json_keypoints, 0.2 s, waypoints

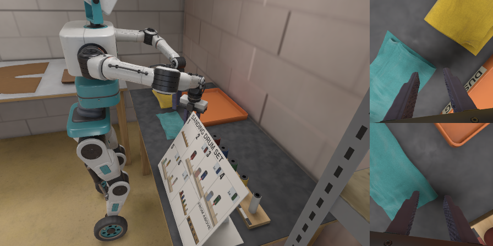R 461 -228 52, -4 4 -100, 73 -68 -6, 46. L 453 11 52, -4 -4 -100, 68 73 -5, 46. Base. Camera 125 -1129 714, 27 79 -55, 96 -29 5
{"right": {"points": [466.3, -232.7, 172.1, 437.3, -205.7, 54.1, 485.3, -250.7, 50.4]}, "left": {"points": [458.0, 15.4, 171.9, 475.8, 35.1, 50.3, 431.1, -13.1, 53.8]}, "base": [0.0, 0.0, 0.000]}

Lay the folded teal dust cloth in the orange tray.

{"right": {"points": [465.9, -232.9, 169.7, 437.0, -205.9, 51.7, 485.1, -250.8, 48.0]}, "left": {"points": [457.0, 15.0, 169.3, 474.9, 34.7, 47.7, 430.0, -13.4, 51.2]}, "base": [-0.1, 0.0, 0.000]}
